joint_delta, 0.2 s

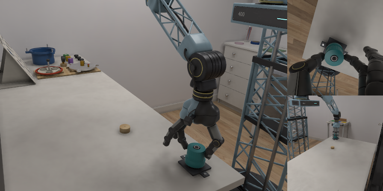R joints 23 86 52 120 -107 55 159, 503 209 72, 0 0 -100, 52 -85 0, 57, tips 0 -43 176, 30 95 176, 0 37 178, -30 95 177. Torso joints 773. Base. Camera 925 796 539, -34 -86 -38, -93 36 3

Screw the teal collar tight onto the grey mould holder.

R485483483500506477364507t500496500i500505498m500506500r500505498 B500500500
